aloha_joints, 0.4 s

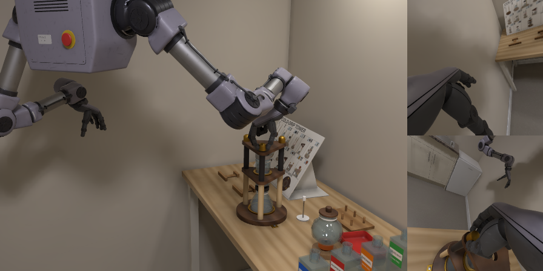R joints 13 40 90 78 -109 -95, 402 -417 304, 0 0 -100, -26 96 0, 20, tips 17 29 124, 22 64 125, 5 64 124, -12 43 56, -28 40 51. L joints -27 14 133 7 -68 10, 333 306 291, 0 -1 -100, -100 0 0, 96, tips 15 12 123, 26 -105 124, 5 -106 125, -16 -106 122, -40 -102 103. Torso joints 779. Base. Camera -827 -836 706, 85 45 -27, 47 -88 -1
[-0.468, 0.246, 2.316, 0.123, -1.187, 0.176, 1.00, 0.015, 0.012, 0.123, 0.026, -0.105, 0.124, 0.005, -0.106, 0.125, -0.016, -0.106, 0.122, -0.040, -0.102, 0.103, 0.229, 0.697, 1.563, 1.359, -1.909, -1.653, 0.21, 0.017, 0.029, 0.124, 0.022, 0.064, 0.125, 0.005, 0.064, 0.124, -0.012, 0.043, 0.056, -0.028, 0.040, 0.051, 0.779, 0.000, 0.000, 0.000]

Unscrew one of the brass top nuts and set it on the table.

[-0.468, 0.250, 2.316, 0.126, -1.187, 0.178, 1.00, 0.015, 0.012, 0.123, 0.026, -0.105, 0.124, 0.005, -0.106, 0.125, -0.016, -0.106, 0.122, -0.040, -0.102, 0.103, -0.113, 0.937, 1.828, 1.437, -1.213, -0.955, 0.26, 0.016, 0.026, 0.124, 0.022, 0.067, 0.126, 0.005, 0.068, 0.125, -0.012, 0.041, 0.056, -0.028, 0.039, 0.051, 0.779, 0.000, 0.000, 0.000]
